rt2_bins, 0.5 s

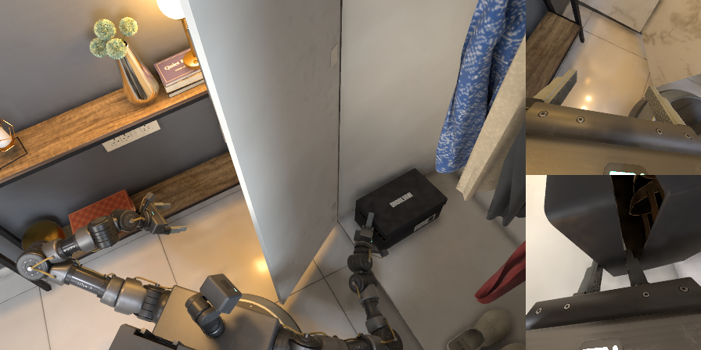R 710 -342 231, 100 1 -10, -10 0 -100, 35. L 371 307 533, 56 -39 -73, -55 -83 2, 110. Camera -165 -417 1899, 48 29 -83, 33 -93 -13

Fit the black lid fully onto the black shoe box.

0 126 130 127 139 124 128 179 128 128 128 128 128 128 0
